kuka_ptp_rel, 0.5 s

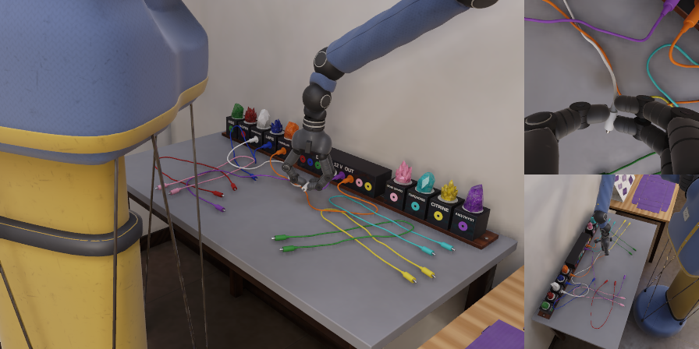R joints 79 54 -121 117 -52 -23 -126, 531 -315 66, 1 5 -100, 4 -100 -5, 4, tips 0 -14 158, 15 12 159, -15 13 160. Torso joints 919. Base. Camera -837 -649 723, 86 30 -41, 34 -94 2

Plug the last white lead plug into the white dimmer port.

PTP_REL {A1 -1.71, A2 3.18, A3 4.82, A4 2.56, A5 0.23, A6 -4.09, A7 39.76}
GRIP(0.0)
SET_thumb({thumb_x 0.0, thumb_y 3.1, thumb_z -2.6})
SET_index({index_x 0.0, index_y -2.3, index_z -0.8})
SET_middle({middle_x 0.0, middle_y -2.2, middle_z -1.7})
